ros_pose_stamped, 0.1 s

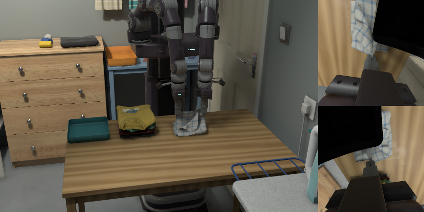R 423 -77 92, -1 0 -100, 99 -10 -1, 2. L 439 48 92, 0 0 -100, -99 10 0, 2. Base. Camera 1984 -522 792, -90 20 -38, 22 97 -1
right_pose: {position: {x: 0.4233, y: -0.0774, z: 0.0920}, orientation: {x: -0.743, y: -0.669, z: 0.003, w: 0.001}}
right_gripper: {position: 0.0019}
left_pose: {position: {x: 0.4388, y: 0.0481, z: 0.0917}, orientation: {x: 0.670, y: -0.742, z: -0.002, w: 0.002}}
left_gripper: {position: 0.0024}
base: {forward: 0.0000, left: 0.0000, turn_left: 0.000}

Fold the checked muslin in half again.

right_pose: {position: {x: 0.4112, y: -0.0785, z: 0.0792}, orientation: {x: -0.743, y: -0.669, z: 0.003, w: 0.001}}
right_gripper: {position: 0.0000}
left_pose: {position: {x: 0.4260, y: 0.0478, z: 0.0789}, orientation: {x: 0.670, y: -0.742, z: -0.002, w: 0.002}}
left_gripper: {position: 0.0055}
base: {forward: 0.0001, left: 0.0000, turn_left: 0.000}
